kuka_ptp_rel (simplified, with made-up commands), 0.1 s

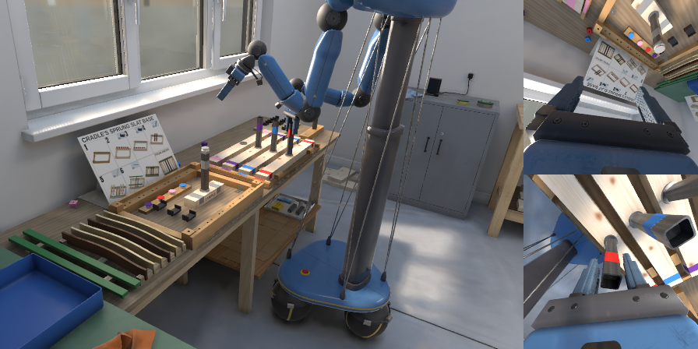R joints -45 3 100 0 -103 148, 343 45 172, 0 0 -100, 97 -24 0, 44. L joints 40 1 140 0 -106 0, 386 475 401, 44 38 -82, -65 76 0, 94. Torso joints 829. Base. Camera -824 1576 790, 60 -68 -41, -73 -68 7

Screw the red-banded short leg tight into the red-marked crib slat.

R: PTP_REL {A1 -0.03, A2 -0.01, A3 -0.04, A4 -0.03, A5 0.10, A6 -11.90}
